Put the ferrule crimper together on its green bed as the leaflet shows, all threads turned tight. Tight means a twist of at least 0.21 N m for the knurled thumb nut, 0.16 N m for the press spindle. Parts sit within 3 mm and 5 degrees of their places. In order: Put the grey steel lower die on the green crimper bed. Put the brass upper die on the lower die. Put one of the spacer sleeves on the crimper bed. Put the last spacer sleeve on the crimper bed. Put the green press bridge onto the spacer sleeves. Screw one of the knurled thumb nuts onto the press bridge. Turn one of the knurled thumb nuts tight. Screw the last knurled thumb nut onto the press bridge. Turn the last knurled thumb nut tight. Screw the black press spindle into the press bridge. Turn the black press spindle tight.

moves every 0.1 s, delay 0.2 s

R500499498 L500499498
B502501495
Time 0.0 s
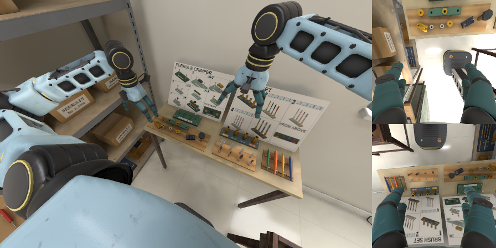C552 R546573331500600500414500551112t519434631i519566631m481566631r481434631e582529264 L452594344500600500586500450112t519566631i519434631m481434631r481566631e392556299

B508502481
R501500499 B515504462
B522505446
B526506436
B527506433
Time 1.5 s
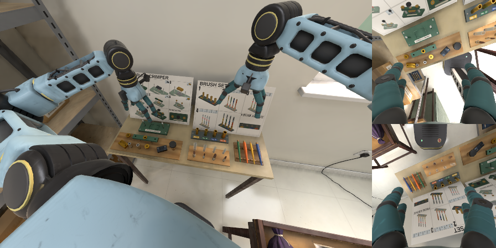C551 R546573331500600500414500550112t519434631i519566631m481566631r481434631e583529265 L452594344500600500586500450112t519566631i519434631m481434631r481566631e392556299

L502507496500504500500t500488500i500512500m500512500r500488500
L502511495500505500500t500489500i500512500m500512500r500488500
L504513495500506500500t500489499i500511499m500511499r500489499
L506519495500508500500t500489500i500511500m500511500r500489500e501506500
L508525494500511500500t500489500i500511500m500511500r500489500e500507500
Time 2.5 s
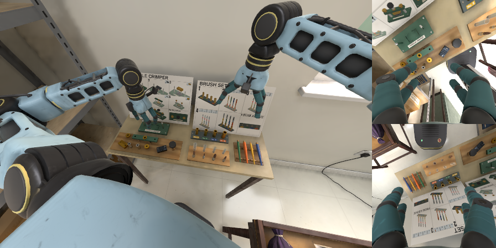C552 R546573331500600500414500551112t519434631i519566631m481566631r481434631e582529264 L456607341500600500575500434058t519536631i519462631m481462631r481538631e392559299

L511539491500517499500t500497500i500505500m500505500r500495500e504497507
L511540490500518500500t500497499i500504499m500504499r500496499e505494509
L511540490501518500500t500492498i500512497m500512497r500488497
L511540490501517500500t500497499i500505499m500505499r500495499
L511540491500517499500t500502501i500500501m500500501r500500501
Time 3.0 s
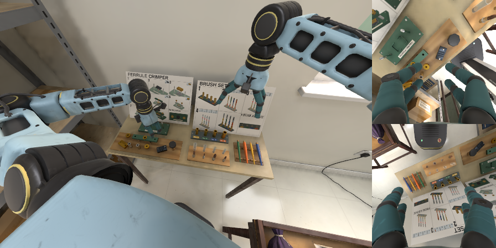C552 R546573331500600500414500551112t519434631i519566631m481566631r481434631e582529264 L460623338499600499558500418041t519528631i519471631m481471631r481529631e394558301

L511539491500516499500t500504501i500496501m500496501r500504501
L510538492500515499500e525472529
L508534493500512499500e526473528
L506530495500510499500e529476527
L504527496500508499500e528479524
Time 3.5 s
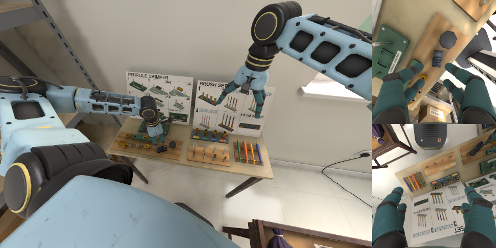C552 R546573331500600500414500551112t519434631i519566631m481566631r481434631e582529264 L464638335499600500539500408039t519528631i519473631m481473631r481527631e399550310

L504524496501506500500e530485523
L503518496501504500500e523490517
Le514495510
hold
hold
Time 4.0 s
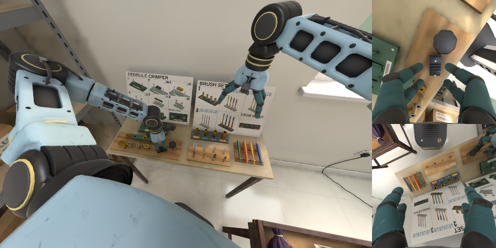C552 R546573331500600500414500551112t519434631i519566631m481566631r481434631e582529264 L465648334499600500530500405039t519528631i519472631m481472631r481528631e410542319

hold
L500499499
hold
hold
hold
L500498498
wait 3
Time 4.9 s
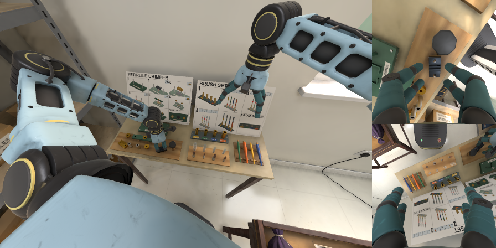C552 R546573331500600500414500551112t519434631i519566631m481566631r481434631e582529264 L466649334500600500530500404039t519528631i519472631m481472631r481528631e411542320

hold
L500504498
L500509497500501500500e510497507
L500515497e519496512
L500518498e520496513
L500520498e523497514
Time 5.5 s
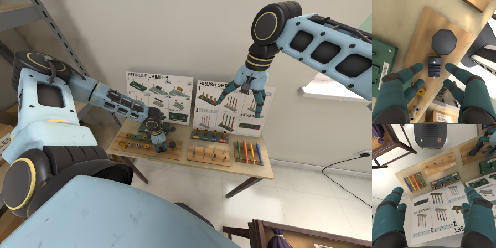C552 R546573331500600500414500551112t519434631i519566631m481566631r481434631e582529264 L466650334500600500529500404039t519528631i519472631m481472631r481528631e412542320

L500520498e525499514
L500517498e520501511
L500512498500500499500e516502508
L500507499e508503504
hold
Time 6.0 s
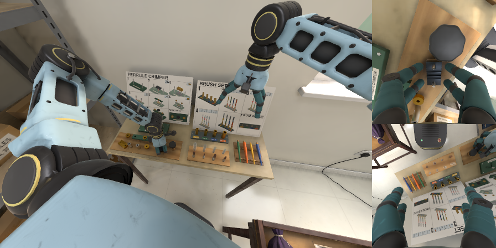C552 R546573331500600500414500551112t519434631i519566631m481566631r481434631e582529264 L465658333499600500529500404039t519528631i519472631m481472631r481528631e420541325

hold
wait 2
Lt500495500i500504500m500504500r500496500
hold
Li500504500m500504500r500496500
Lt500496500i500504500m500504500r500496500
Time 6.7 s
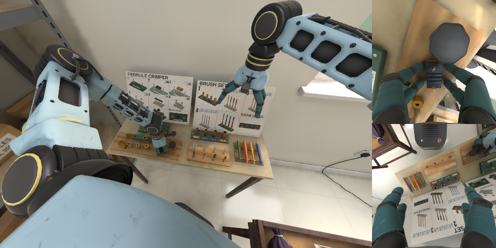C552 R546573331500600500414500551112t519434631i519566631m481566631r481434631e582529264 L465659334500600500529500404038t519527631i519473631m481473631r481527631e422541326

Lt500496500i500504500m500504500r500496500
Lt500496500i500504500m500504500r500496500
Lt500501500i500504500m500504500r500496500
Lt500497499i500505499m500504499r500496499
Lt500491497i500513496m500513496r500487496
Lt500485495i500521492m500521492r500479492
Lt500485494i500522491m500522491r500478491
hold
L500495499t500486495
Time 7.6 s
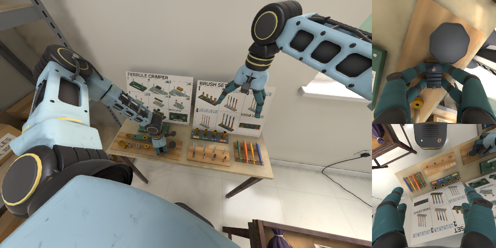C552 R546573331500600500414500551112t519434631i519566631m481566631r481434631e582529264 L465659334500600500529500404025t519520631i519479631m481480631r481521631e422541326

L500489499
L498479504500502500500
L494466512500505500500
L488459526500509500500
L481460542500514500500
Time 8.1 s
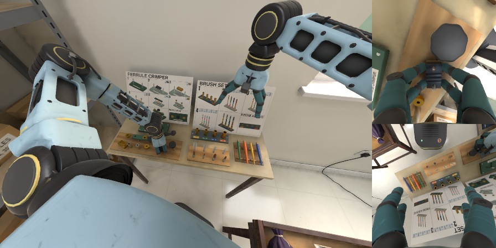C552 R546573331500600500414500551112t519434631i519566631m481566631r481434631e582529264 L465657334500600500528500404024t519520630i519479631m481480631r481520630e420540325

L476470555500519501500
L472483564500522501500
L471499567500523501500
L471515566500522500500
L475524557501519500500
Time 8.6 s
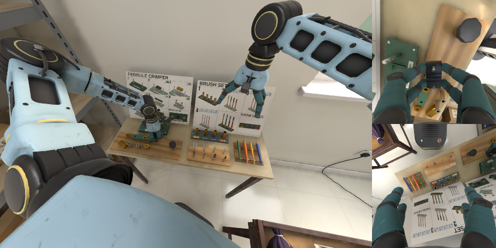C552 R546573331500600500414500550112t519434631i519566631m481566631r481434631e582529265 L458644350500600500511500401024t519520630i519479631m481480631r481520630e413536320

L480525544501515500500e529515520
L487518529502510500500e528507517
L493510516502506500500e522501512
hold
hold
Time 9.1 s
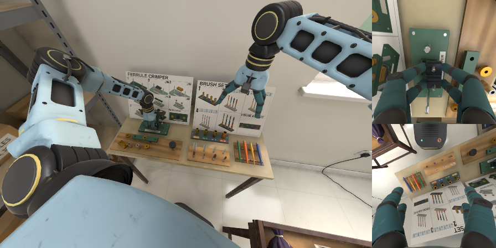C552 R546573331500600500414500551112t519434631i519566631m481566631r481434631e582529264 L449652370500600498487498401024t519520630i519479631m481480631r481520630e420542325

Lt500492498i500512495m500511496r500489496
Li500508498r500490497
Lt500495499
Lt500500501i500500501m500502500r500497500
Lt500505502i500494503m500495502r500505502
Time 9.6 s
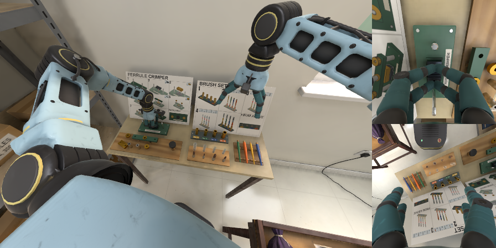C552 R546573331500600500414500551112t519434631i519566631m481566631r481434631e582529264 L448653373500600500484500401000t519507627i519497625m481495626r481506626e422542327

Lt500507501i500492502m500493501r500507501
Lt500508501i500490502m500492501r500509501
Lt500513502i500482503m500486502r500514502
Lt500513502i500482503m500486502r500514502
Lt500511502i500486503m500488502r500512502
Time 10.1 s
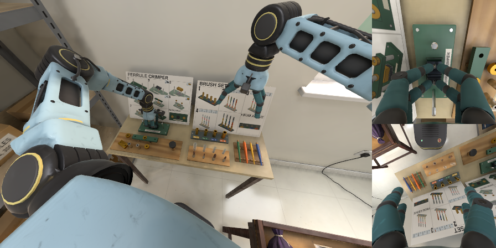C552 R546573331500600500414500550112t519434631i519566631m481566631r481434631e582529264 L448653373500600500484500401008t519514628i519490627m481488628r481513628e422542326

Lt500507501i500491502m500492501r500508501
Lm500495501r500505501
hold
Lm500498501
hold
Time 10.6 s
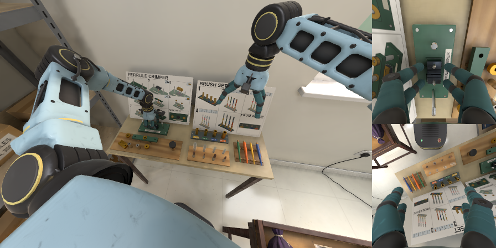C552 R546573331500600500414500551112t519434631i519566631m481566631r481434631e582529264 L448653372500600500484500401038t519527631i519473631m481473630r481527631e422542327

L500496498
L499490498
L492478493500502500500
L481465485500505500500
L465459473500509500500e452481464
L451464460500514500500e449477455
L442479451499517500500e458475455
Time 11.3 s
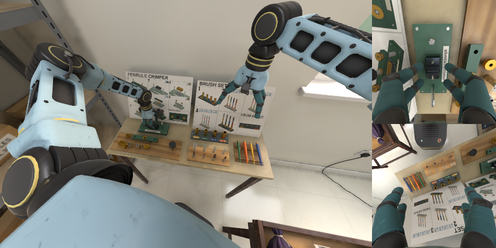C552 R546573331500600500414500551112t519434631i519566631m481566631r481434631e582529264 L446648371500600500483500402038t519527631i519473631m481472631r481528631e418539324

L437497445499519501500e473474463
L435515444498519501500e482481472
L434529445499519501500e486491480
L441533451499517501500e489501487
L453529461499513501500e491505492
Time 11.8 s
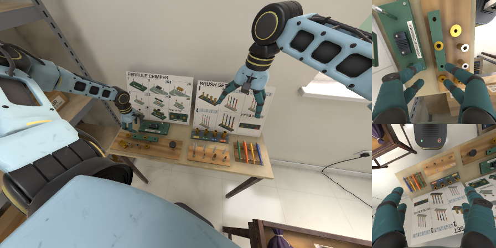C552 R546573331500600500414500550112t519434631i519566631m481566631r481434631e582529265 L426641355501600501463501407039t519527631i519473631m481472631r481528631e404529308

L468519473499509501500
hold
hold
L498501497
hold
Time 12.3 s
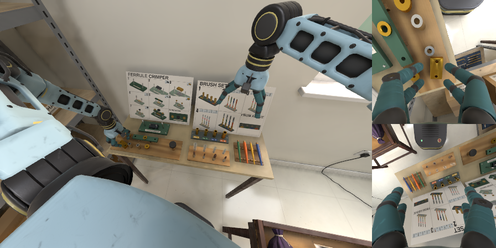C552 R546573331500600500414500551112t519434631i519566631m481566631r481434631e582529264 L409652341500600500447500415039t519527631i519473631m481472631r481528631e400529304

hold
hold
L500504498
L501509498
L501516498
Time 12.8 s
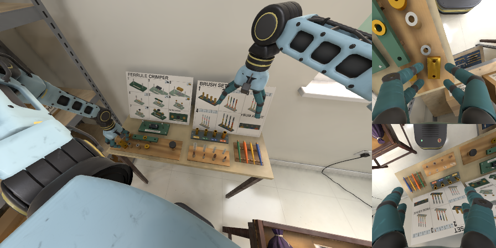C552 R546573331500600500414500551112t519434631i519566631m481566631r481434631e582529264 L408652341500600500447500415039t519527631i519473631m481472631r481528631e400530304

L500519499
L500518499501500500500
L500514498
hold
hold
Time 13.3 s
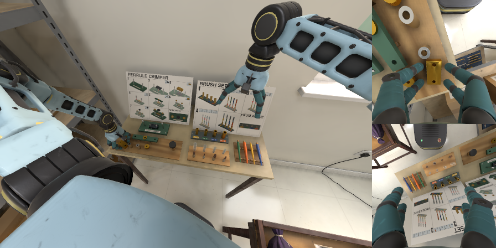C552 R546573331500600500414500551112t519434631i519566631m481566631r481434631e582529264 L408658341500600499447499415039t519527631i519473631m481472631r481528631e399535305

hold
hold
L500500499t500496500i500504500m500505500r500495500
hold
Lt500496500m500505500
Lt500496500i500504500m500505500r500495500
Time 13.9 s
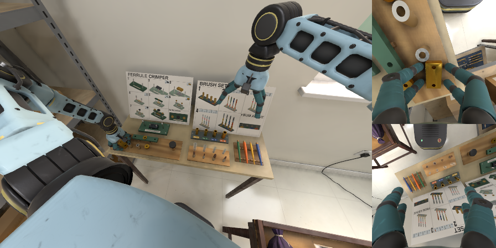C552 R546573331500600500414500551112t519434631i519566631m481566631r481434631e582529264 L408660341500600500447500415038t519527631i519473631m481473631r481527631e398537306

Lt500496500i500504500m500505500r500496500
Lt500496500m500505500r500496500
Lt500501500i500500501m500502500r500499500
Lt500495498i500508498m500510497r500491497
Lt500489496i500517494m500519493r500482493
Lt500485495i500523491m500524490r500477491
hold
L500498499
L501497499
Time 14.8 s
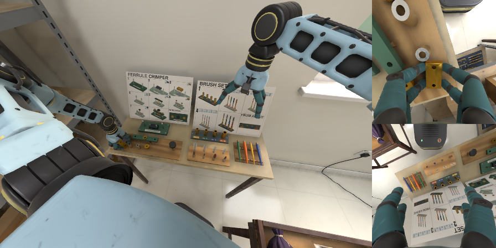C552 R546573331500600500414500551112t519434631i519566631m481566631r481434631e582529264 L408660341500600500447500415024t519520630i519479631m481480631r481520631e398537306

L501491499
L501484499
L503469500500499500500
L508457504500498500500
L520449514500494500500
L533450525500491500500e512474499
L546461535500487500500e512491509
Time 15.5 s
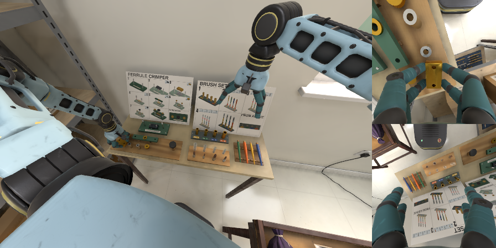C552 R546573331500600500414500551112t519434631i519566631m481566631r481434631e582529264 L409653341500600500447500415024t519520630i519479631m481480631r481520631e400530305

L555475542500484500500e511509518
L561488546500483500500e510524525
L563497548500482500500e513535531
L560508547501482499500e524536538
L556519544501483499500e539533544
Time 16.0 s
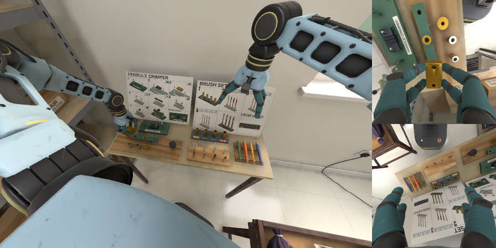C552 R546573331500600500414500551112t519434631i519566631m481566631r481434631e582529264 L424639354499600500462499408024t519520630i519479631m481480631r481520631e404527308

L548525535501486499500
L538525525501490499500
L526518514501494498500
hold
hold
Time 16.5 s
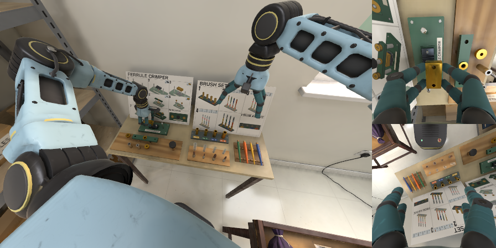C552 R546573331500600500414500551112t519434631i519566631m481566631r481434631e582529264 L444645370498600499482498402024t519520630i519479631m481480631r481520631e417537322

L501500499
hold
L500499499501500500500
hold
hold
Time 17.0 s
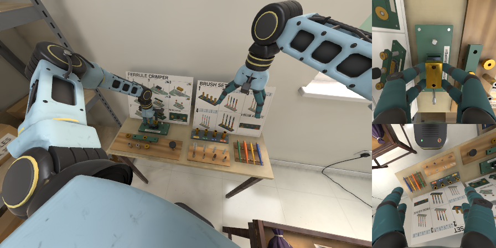C552 R546573331500600500414500551112t519434631i519566631m481566631r481434631e582529264 L447648373500600500484500401024t519520630i519479631m481480631r481520631e420539325

L500500498
L500502498
L500506498
L500508498
L500510498
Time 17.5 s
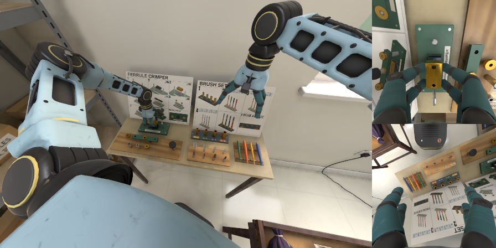C552 R546573331500600500414500551112t519434631i519566631m481566631r481434631e582529264 L447649373500600500484500401024t519520630i519479631m481480631r481520631e420539325

L501510498
L501508498
L501505498e507503504
Le507501504
hold
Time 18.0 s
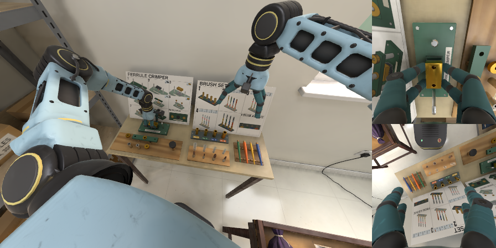C552 R546573331500600500414500551112t519434631i519566631m481566631r481434631e582529264 L447653373500600500484500401024t519520630i519479631m481480631r481520631e422542326

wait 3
L500500499t500491497i500517494m500517494r500484494
Lt500497499i500506498m500506498r500494498
Lt500501500i500499500m500499500r500501500
Lt500503500i500497500m500497500r500503500
Lt500505500i500495500m500495500r500505500
Lt500506500i500494500m500493500r500506500
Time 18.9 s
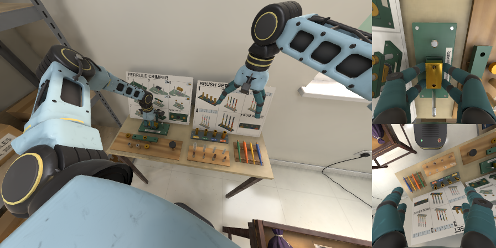C552 R546573331500600500414500551112t519434631i519566631m481566631r481434631e582529264 L447654373500600500484500401026t519521630i519479631m481479631r481521631e423542327

Lt500505501m500495500
L500498498
L500497498
L500490498
L499482497
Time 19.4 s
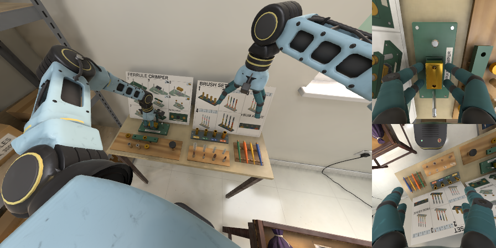C552 R546573331500600500414500551112t519434631i519566631m481566631r481434631e582529264 L447654373500600500484500401039t519528631i519472631m481472631r481527631e423542327

L495471493
L487465485
L473470471e464479472
L460481457e458482465
L450497444e462483464
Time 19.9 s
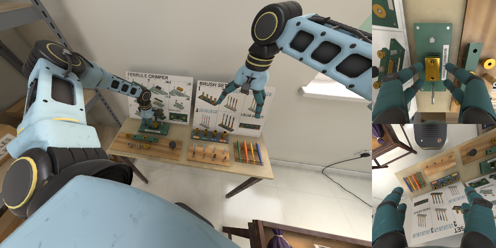C552 R546573331500600500414500551112t519434631i519566631m481566631r481434631e582529264 L446647371500600501484501401040t519528631i519472631m481472631r481528631e419537324

L445509437e472481468
L443513435e484476474
L445510438
L454505448
L465501461
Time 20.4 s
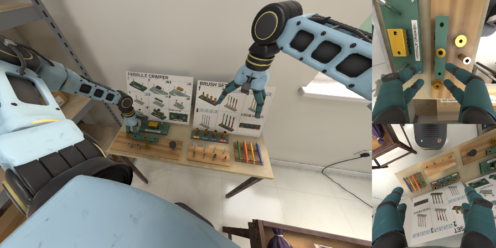C552 R546573331500600500414500550112t519434631i519566631m481566631r481434631e582529264 L429645353501600501484501401040t519528631i519472631m481472631r481528631e406529311

L479500476
L489499487
hold
hold
hold
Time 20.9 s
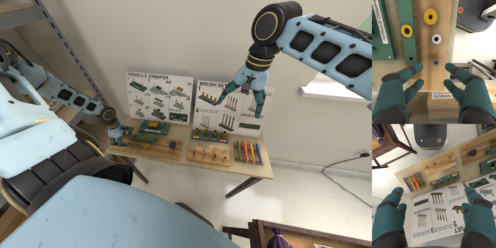C552 R546573331500600500414500551112t519434631i519566631m481566631r481434631e582529265 L416646340501600501484501401040t519528631i519472631m481472631r481528631e405523306

hold
L500503498t500495500i500504500m500505500r500496500
L500507498
L500512499t500495500i500504500m500505500r500496500
L500516499t500499500i500501500m500501500r500499500
L500517499t500495499i500507499m500507499r500493499
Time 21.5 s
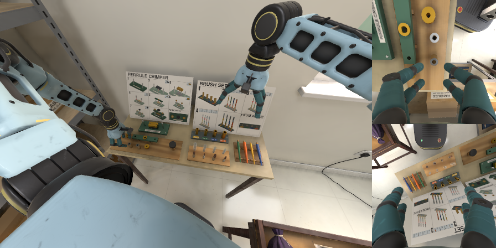C552 R546573331500600500414500551112t519434631i519566631m481566631r481434631e582529265 L415647338500600500484500401035t519525631i519474631m481475631r481526631e405523306

L500517498t500499500i500502500m500501500r500498500
L500513498t500495499i500507499m500507499r500493499
L500509498t500501501i500500501m500499501r500501501
L500505499i500499501
hold
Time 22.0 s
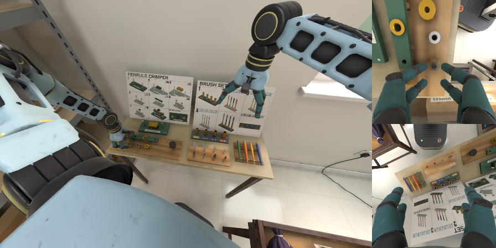C552 R546573331500600500414500551112t519434631i519566631m481566631r481434631e582529264 L415654338500600500484500401026t519521631i519479630m481479631r481521630e403529308

Lt500501500m500498500
hold
hold
Lt500494500i500506500m500506500r500495500
Lm500505500
Lm500505500r500494500
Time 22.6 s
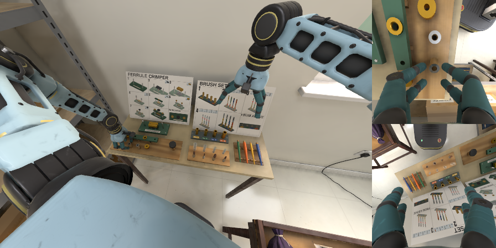C552 R546573331500600500414500551112t519434631i519566631m481566631r481434631e582529264 L415655338500600500484500401027t519522631i519478631m481478631r481522631e403530309

Lt500494500i500506500m500505500r500494500
Lt500494500i500506500m500505500r500495500
Lt500499500i500501500m500505500r500494500
Lt500500499m500505500r500494500
Lm500505500r500495500
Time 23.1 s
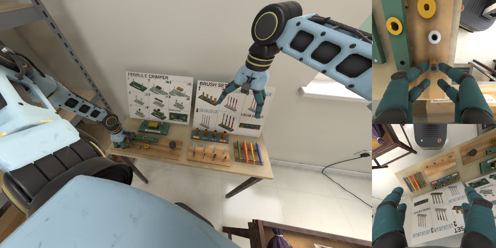C552 R546573331500600500414500551112t519434631i519566631m481566631r481434631e582529264 L415655338500600500484500401014t519514632i519484632m481486631r481514631e403530309

Lm500505500r500494500
Lm500505500r500494500
Lm500505500
Lt500496499i500506498m500504498r500496498
Li500507497m500504497
